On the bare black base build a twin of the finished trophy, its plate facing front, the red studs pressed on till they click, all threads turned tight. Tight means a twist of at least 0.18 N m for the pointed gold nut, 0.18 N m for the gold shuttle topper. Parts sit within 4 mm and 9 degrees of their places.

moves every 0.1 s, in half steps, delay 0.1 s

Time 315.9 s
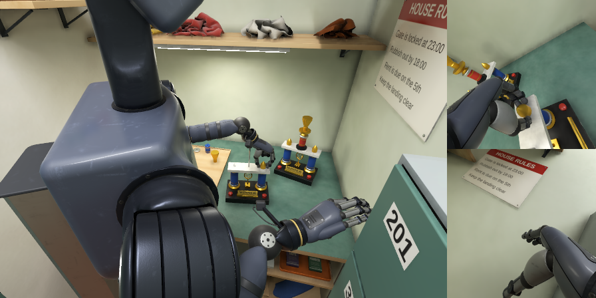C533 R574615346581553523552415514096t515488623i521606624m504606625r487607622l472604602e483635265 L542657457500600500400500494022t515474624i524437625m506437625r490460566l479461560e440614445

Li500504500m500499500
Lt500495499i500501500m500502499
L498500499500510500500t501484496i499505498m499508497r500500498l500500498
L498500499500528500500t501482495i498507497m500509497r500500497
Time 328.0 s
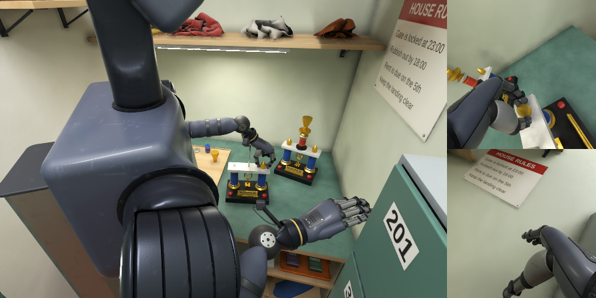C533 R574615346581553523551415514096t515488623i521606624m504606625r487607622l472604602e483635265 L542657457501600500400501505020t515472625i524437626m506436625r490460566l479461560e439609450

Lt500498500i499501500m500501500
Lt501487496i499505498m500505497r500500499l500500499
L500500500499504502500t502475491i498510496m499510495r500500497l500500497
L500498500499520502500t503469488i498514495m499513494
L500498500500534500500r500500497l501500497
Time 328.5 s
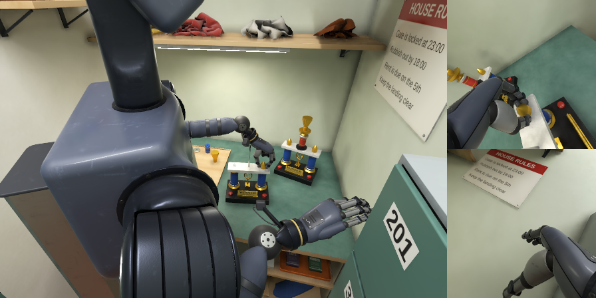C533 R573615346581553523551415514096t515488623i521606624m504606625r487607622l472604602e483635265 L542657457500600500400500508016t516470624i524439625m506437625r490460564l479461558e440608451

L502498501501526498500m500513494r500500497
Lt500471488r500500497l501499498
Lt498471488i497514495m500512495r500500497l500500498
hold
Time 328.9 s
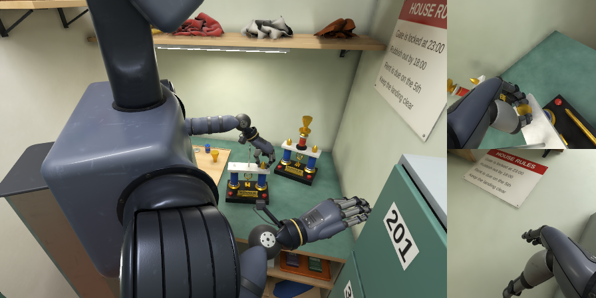C533 R573615346581553523551415514096t515488623i521606624m504606625r487607622l472604602e483635265 L542657457500600500403500522015t519469624i524439625m506439624r490460560l479460555e441607452

L501498498500504500500r500499497l500500498
L501498498500520500500t497472489l500499498
L501498498500534500500
L501498498500526500500t496473489m499511495r499499499l500499499
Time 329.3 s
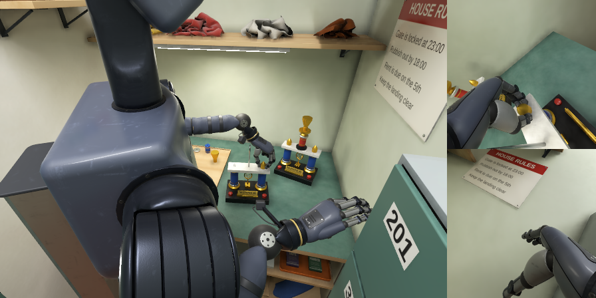C533 R573615346581553523551415514096t515488623i521606624m504606625r487607622l472604602e483635265 L542657457501600500405501531016t520469624i523438625m506439625r491459557l479460552e443606453

hold
Lt492473489i499514495m500509496r500499499l500499499
hold
Lt491474490r500498499
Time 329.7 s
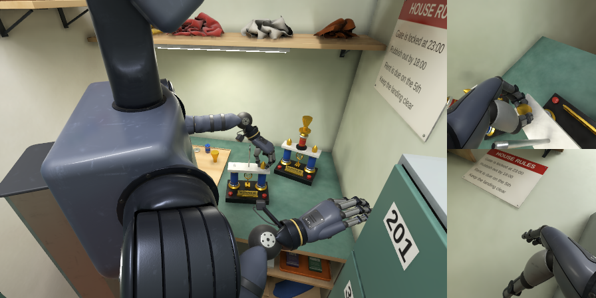C533 R573615346581553523551415514096t515488623i521606624m504606625r487607622l472604602e483635265 L542657457501600500408501538015t521469624i524438625m506440625r490458556l478459551e443606454

hold
L501498498500512500500t490475490i498513496
L500498500500530500500t490475490i498512496m500509496
L502498501502534501500t490475490i498510496
L502498501
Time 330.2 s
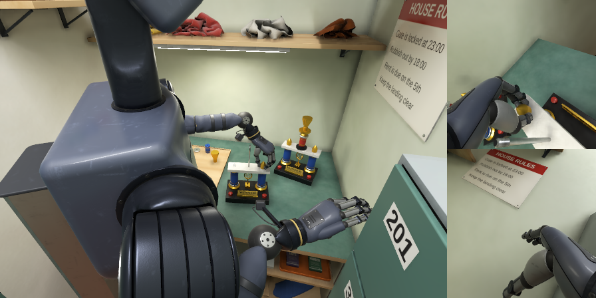C533 R573615346581553523551415514096t515488623i521606624m504606625r487607622l472604602e483635265 L542657457501600500413501550015t520469624i525440625m505438625r490457556l478458551e446605455

L502498501500506500500t489476490m501510495
hold
Lt488474489i498510496m501512494
L502498501500512500500t488473488i498511496
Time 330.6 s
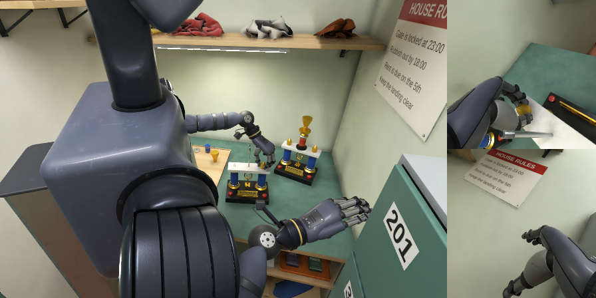C533 R573615346581553523551415514096t515488623i521606624m504606625r487607622l472604602e483635265 L542657457500600500416500554015t520469624i525440625m506438625r490457556l478458551e446605455

L502498501500530500500t488472488m500513494
L502498501500534500500
hold
Lt494473489
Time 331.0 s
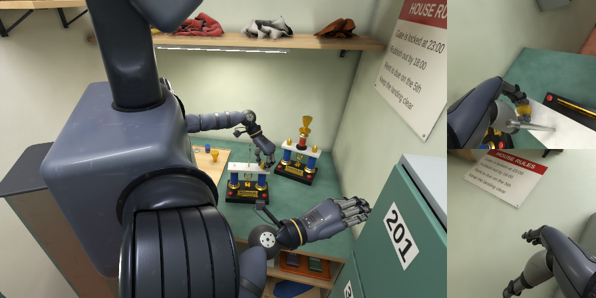C533 R574615346581553523551415514096t515488623i521606624m504606625r487607622l472604602e483635265 L542657457501600500426501567015t514469624i525440625m506438625r490457556l478458551e450605455

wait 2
Lt496487496i498506499m500506498
Lt500499500i500500501m500500501
Lt500501500i500499500m500498500
Lt500502499i500498499m500496499
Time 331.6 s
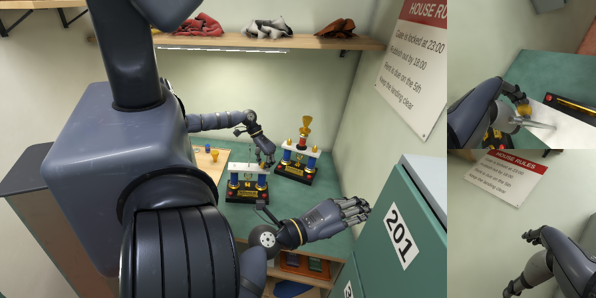C533 R573615346581553523551415514096t515488623i521606624m504606625r487607622l472604602e483635265 L542657457501600500426501567018t515471625i526438626m505438626r490457556l478458551e451605455

Lt499502499i500496499m500496499
Lt500502500m500497500
Lt500501500
hold
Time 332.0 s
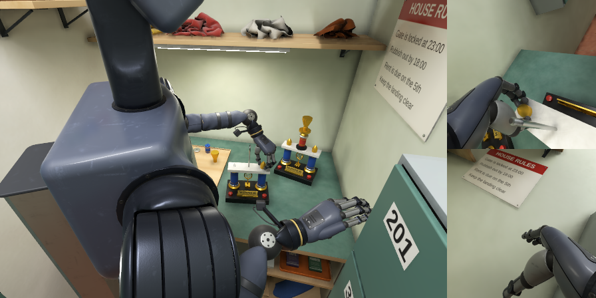C533 R574615346581553523551415514096t515488623i521606624m504606625r487607622l472604602e483635265 L542657457501600500426500568025t514474624i526435625m506433625r490457556l478458551e451605455

L500500500500496500500i499499500r500501502l501502502
L500500500500486500500r500502506l501502506
L500502500499480502500i499499500m501500500r500502504
L500502500500478500500
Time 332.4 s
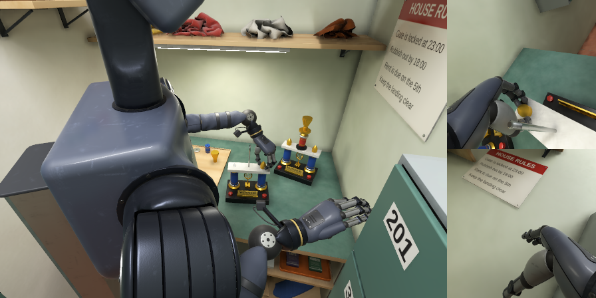C533 R574615346581553523552416514096t515488623i521606624m504606625r487607622l472604602e483635265 L542657457500600500421500561026t515474624i525434625m506433625r490459561l479461556e449605455

L500500500500482500500r500500502l500500502
L498500499r500500502
Lt500499500r500500502l500500502
Lr500500502
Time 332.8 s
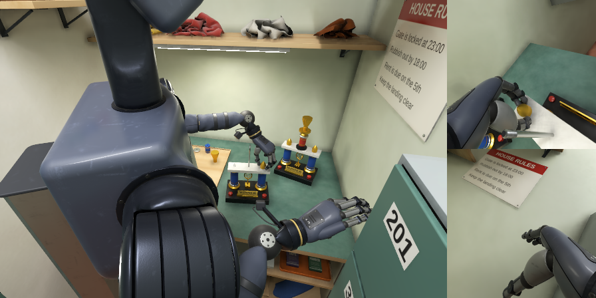C533 R574615346581553523551415514096t515488623i521606624m504606625r487607622l472604602e483635265 L542657457500600500416500555025t515474624i524433625m507433625r490459563l479461559e447605455

Lr500500502
Lt500506500i499494500m500494500r500500502l500500501
hold
L500498500r500501501
Lr500501501
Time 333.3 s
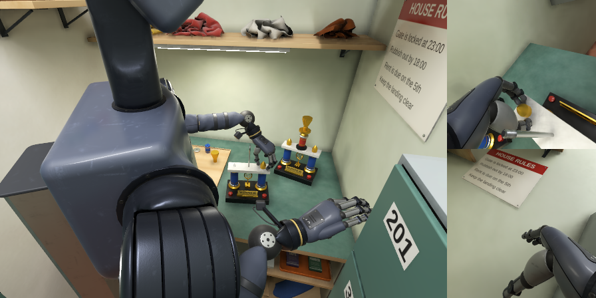C533 R573615346581553523551415514096t515488623i521606624m504606625r487607622l472604602e483635265 L542657457500600500416500555036t514479624i523428625m507428625r490459565l478461560e447605455

L500484500503498497500
L498460499505498494500
L496432500509498489500
L496410505513494482500
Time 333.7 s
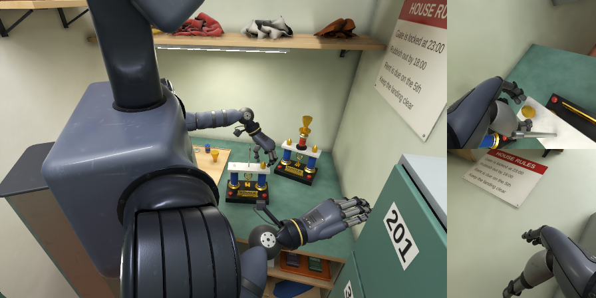C533 R574615346581554523552416514096t515488623i521606624m504606625r487607622l472604602e483635265 L542649457505600504416502553037t514479624i523427625m507427625r490460566l478461560e443601457

L494418513513484482500
L492450523507472485500
L492484532502466490500
L494506537499464493500
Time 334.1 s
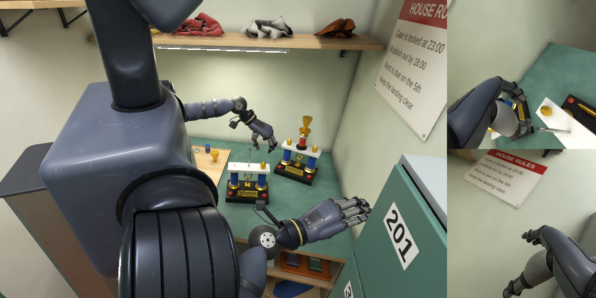C533 R573615346581553523551415514096t515488623i521606624m504606625r487607622l472604602e483635265 L541637462514598512408509538037t514479624i523427625m507427625r490460566l478461560e434596458

L494516537497462492500e479524478
L493518534497462492500e482530472
L490518533499462493500e484530471
L488516532498462495500e487532470
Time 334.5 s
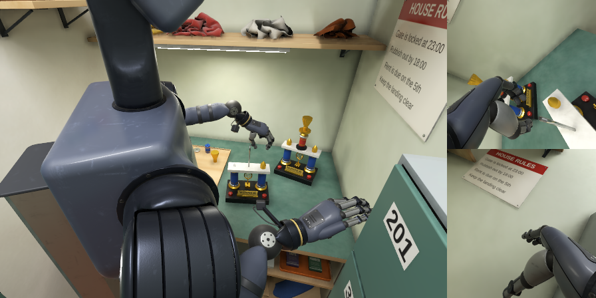C533 R574615346581553523551415514096t515488623i521606624m504606625r487607622l472604602e483635265 L539641470516598514402515510037t514479624i523427625m507427625r490460566l478461560e430602453

L488516527498462495500
L483516523498462495500
L476516515498462495500
L470516508498462495500
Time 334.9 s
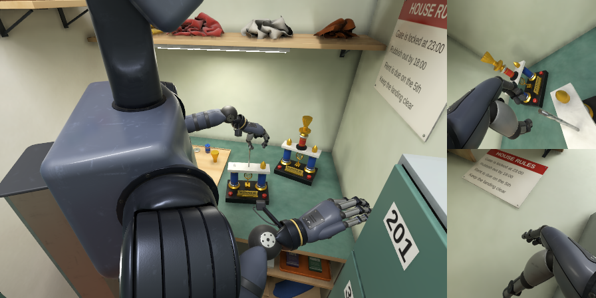C533 R574615346581554523552416514096t515488623i521606624m504606625r487607622l472604602e483635265 L535644475516597516404519481037t514479624i523427625m507427625r490460566l478461560e427610444

L464516502498462495500
L460518497497462497500
L456516491497462497500
L450516484497462497500
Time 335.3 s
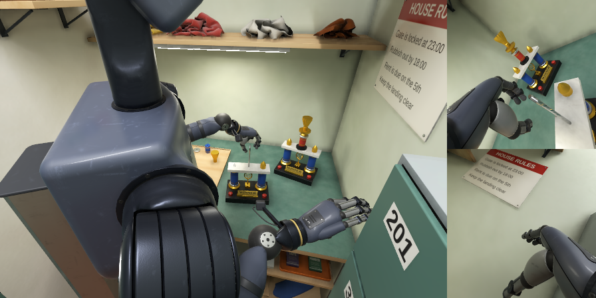C533 R573615346581553523552416514096t515488623i521606624m504606625r487607622l472604602e483635265 L527648475515597518414522454037t514479624i523427625m507427625r490460566l478461560e424619430

L444516479497462497500
L438516472495464498500
L432518465495464498500
L428518459495462498500
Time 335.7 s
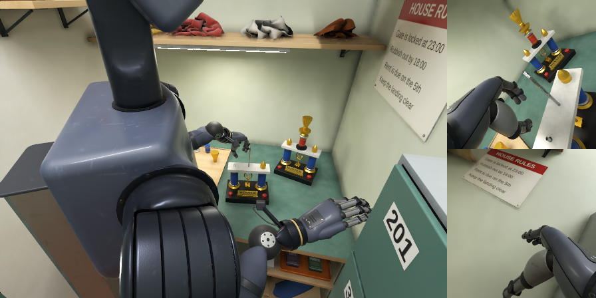C533 R574615346581553523552415514096t515488623i521606624m504606625r487607622l472604602e483635265 L513651469512597518431522431037t514479624i523427625m507427625r490460566l478461560e419626410

L426518456495462498500e470504401
L424516455496462498500e451484428
L423516452496462500500e440468449
L422518454494462499500e438460457
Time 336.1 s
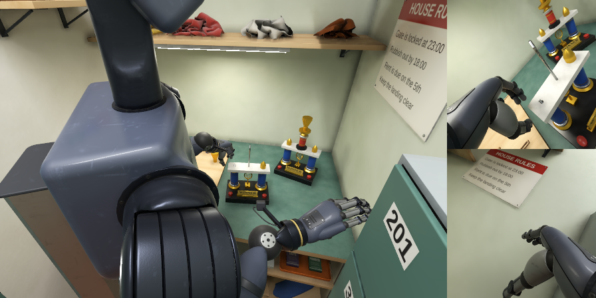C533 R574615346581553523552416514096t515488623i521606624m504606625r487607622l472604602e483635265 L496655460509598518454520414037t514479624i523427625m507427625r490460566l478461560e409623393

L425530458492464499500e443456466
L431548458489466500500e449460482
L447570467483474503500e465470511
L468590484480484506500e491492525
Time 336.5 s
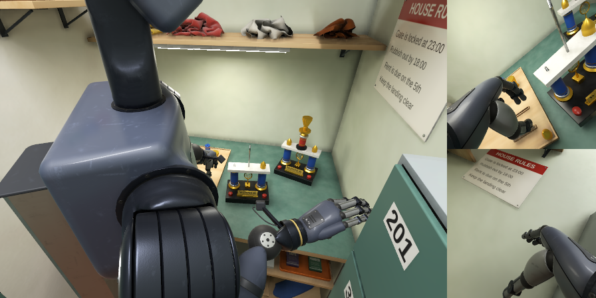C533 R573615346581553523551415514096t515488623i521606624m504606625r487607622l472604602e483635265 L481665451505599512476513404037t514479624i523427625m507427625r490460566l478461560e398615389

L485588495481492509500e511508520
L496566500486498507500e516514514
L500540500491500505500e512510512
L503520499495500502500
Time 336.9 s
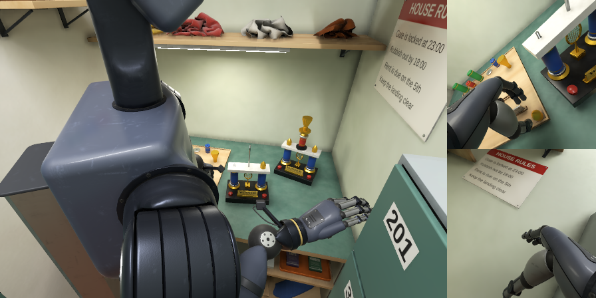C533 R574615346581554523552416514096t515488623i521606624m504606625r487607622l472604602e483635265 L479680450500600501479501402037t514479624i523427625m507427625r490460566l478461560e401617393

L501508498
hold
hold
L499500502
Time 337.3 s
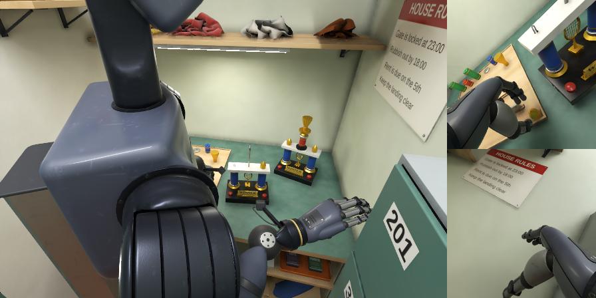C533 R573615346581553523551415514096t515488623i521606624m504606625r487607622l472604602e483635265 L479681450500600500479500402037t514479624i523427625m507427625r490460566l478461560e401617393

hold
L500500500
L500504500t501498500i500501500m500502500
L500520500t501495500
L500538500t500499500
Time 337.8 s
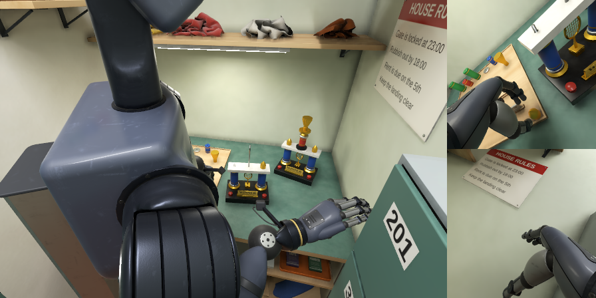C533 R573615346581553523551415514096t515488623i521606624m504606625r487607622l472604602e483635265 L479683450500600500479500402034t515477624i523428625m507429625r490460566l478461560e401617393

L500542500t500495499i500502500m500502499l501500499
L502538501t500501500i500501500m500500501l501500500
L501530498m500499501e506504507
L501522498e500500515
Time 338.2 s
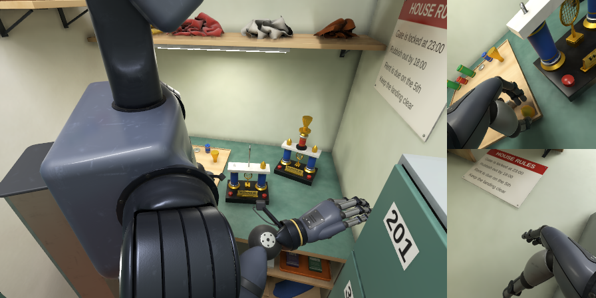C533 R574615346581553523552416514096t515488623i521606624m504606625r487607622l472604602e483635265 L479691450500600500480500402032t515476624i523429625m507429626r490460566l479461559e404619392

L499512502e500498511
Le500500504
hold
hold
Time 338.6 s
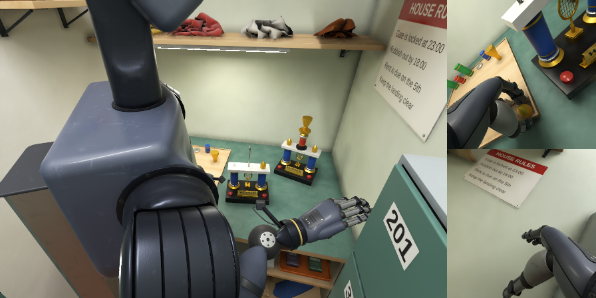C533 R573615346581553523552416514096t515488623i521606624m504606625r487607622l472604602e483635265 L479693450500600500479500402033t515477624i523429625m507429626r490460566l479461560e404619394

Lt500497501i500503501m500505500
Lt500496501m500506500
Lt500495500i500505500m500506500
Lt500494500i500506500m500506500
Lt500494500i500506500m500506500
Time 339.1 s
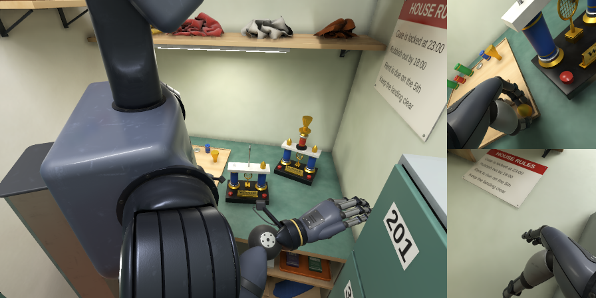C533 R573615346581553523551415514096t515488623i521606624m504606625r487607622l472604602e483635265 L479693450500600500479500402024t515473625i523434626m507435626r490460566l479461560e404619394

Lt500499500i500506500m500501500
Lt500496499i500502499m500502499
Lt501488496i500504498m499506497r500500499l500500499
Lt502480494i499508497m499510496r500500497l500500497
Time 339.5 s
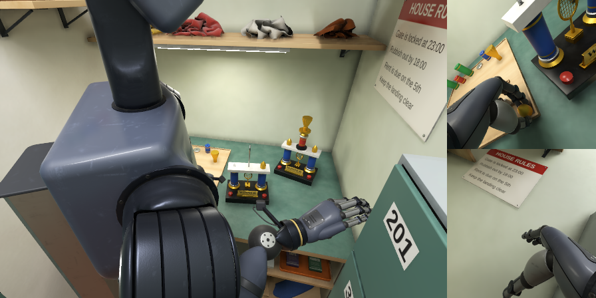C533 R574615346581553523551415514096t515488623i521606624m504606625r487607622l472604602e483635265 L479692450500600500479500402020t515473625i524438626m507437626r490460566l479461560e404619394

Lt502475492i498511497m499512495
Lt502477492r500500497l501500497
L500494500i498511496r500500497
L500484500r500500497l500500498
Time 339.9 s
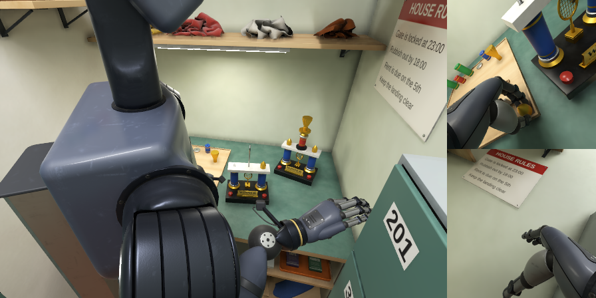C533 R573615346581553523551415514096t515488623i521606624m504606625r487607622l472604602e483635265 L479692450500600500479500402017t515470624i523438626m506438625r490460562l479461556e403619394

L500470500r500500497l500500498
L500460500
L500460500r500499497l500499498
L500466500
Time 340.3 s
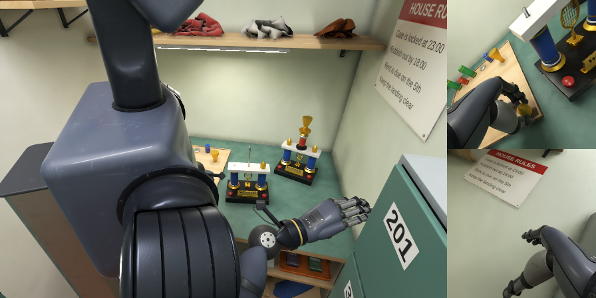C533 R574615346581553523551415514096t515488623i521606624m504606625r487607622l472604602e483635265 L479686450500600500479500402017t515470624i524438625m506438625r491460559l479460554e401617394

L500476500
L500488500r499499499l500499499
hold
hold
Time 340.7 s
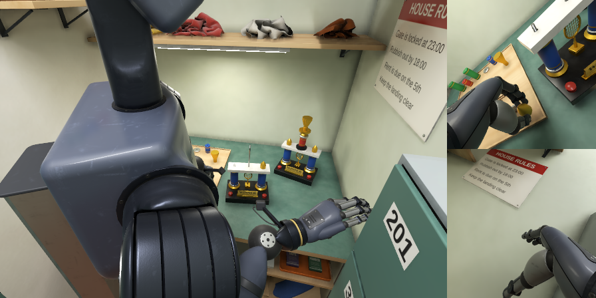C533 R574615346581553523551415514096t515488623i521606624m504606625r487607622l472604602e483635265 L479681450500600500479500402017t515470624i524438625m506438625r490459557l478459552e401617395

Lt501478492r500498499l500499499
hold
L500494500
L500472500
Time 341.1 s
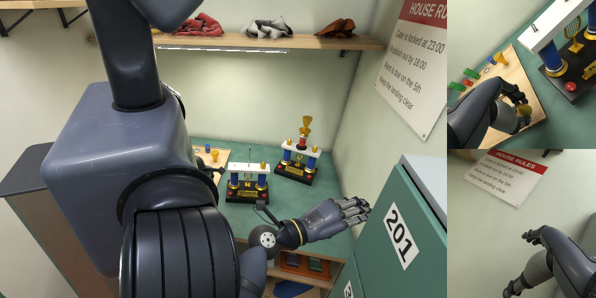C533 R574615346581553523552415514096t515488623i521606624m504606625r487607622l472604602e483635265 L479681450500600500479500402017t515470624i524438625m506438625r490457556l478458551e400616395

L502448501e489488515
L507422503500498500500e492490523
L521408507500496500500e507502529
L544412515500492500500e540528542
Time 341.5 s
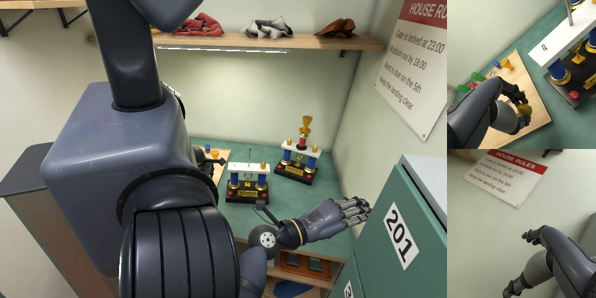C533 R573615346581553523551415514096t515488623i521606624m504606625r487607622l472604602e483635265 L481666451500600500481500402017t515470624i524438625m506438625r490457556l478458551e400615399

L567424526500488500500e577550554
L584444533500484500500e606560558
L587462535500482500500e615554556
L569476526500486500500
